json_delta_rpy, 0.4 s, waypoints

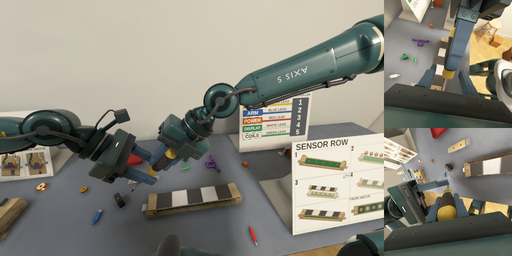R 342 36 265, 0 66 -75, 0 -75 -66, 29. L 344 61 242, 0 -71 -71, -100 1 0, 54. Base. Head -8 34. Camera 117 -12 519, 82 -11 -56, -14 -99 0

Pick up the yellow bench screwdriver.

{"right": {"position": {"x": 0.1, "y": 0.0, "z": 0.3}, "rotation": {"roll": 0.1, "pitch": 0.0, "yaw": 0.0}, "grip": 0.00}, "left": {"position": {"x": -0.3, "y": 9.1, "z": 8.4}, "rotation": {"roll": 0.0, "pitch": 0.0, "yaw": 0.1}, "grip": 0.55}, "head": {"pan": 0.0, "tilt": -0.1}}
